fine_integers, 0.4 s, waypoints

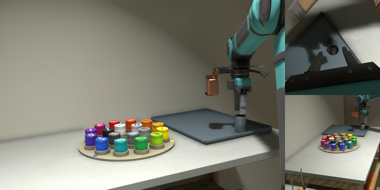R 654 -330 90, 0 0 -100, -91 41 0, 60. Camera -281 459 362, 91 -39 -17, -40 -92 -5
65429,-33029,8967,17073,-26347,5,5999

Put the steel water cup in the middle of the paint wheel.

65420,-33011,5344,17079,-26347,23,5999
